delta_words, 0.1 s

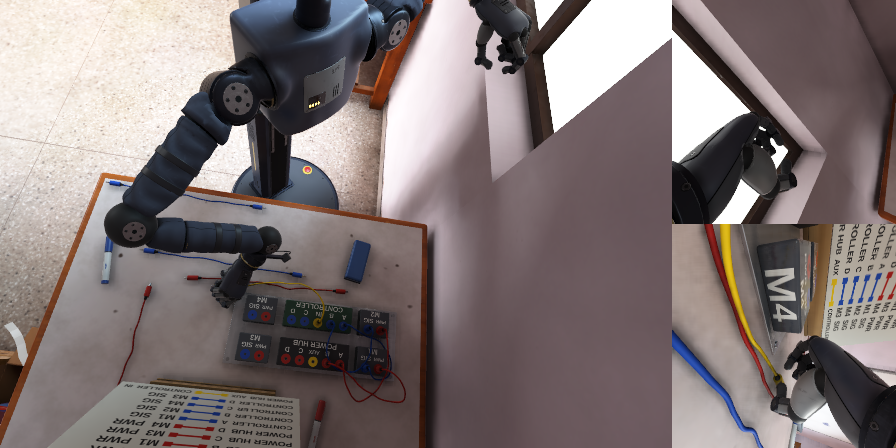R -170 1035 185, -72 70 2, -2 0 -100, 12, tips 18 28 106, 17 66 108, 6 44 74, -10 40 66, -22 39 59. L 412 507 545, 31 87 -39, -54 50 67, 12, tips 17 -28 106, 17 -66 108, 6 -43 74, -10 -40 66, -21 -39 60. Base. Camera 1044, 15 92 36, 99 -16 0

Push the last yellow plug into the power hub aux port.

R right 0 open 1t500500500i500500500m500500500r500500499l500500500 L right 0 open 1t500500500i500500500m500500500r500500500l500500501 B500500500
